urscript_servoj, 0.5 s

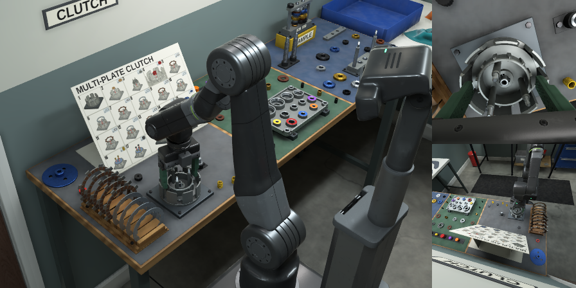R joints -3 24 106 0 49 17, 437 -48 931, 0 0 -100, -24 -97 0, 89. Torso joints 434. Base. Camera -395 713 1945, 53 -58 -62, -73 -69 2
servoj([-0.0456, 0.4253, 1.8521, 0.0022, 0.8632, 0.2905])
rq_move(48)
set_torso([0.434])
set_base([0.000, 0.000, 0.0000])

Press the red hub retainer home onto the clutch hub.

servoj([-0.0707, 0.4102, 1.6069, 0.0022, 1.1207, 0.3319])
rq_move(141)
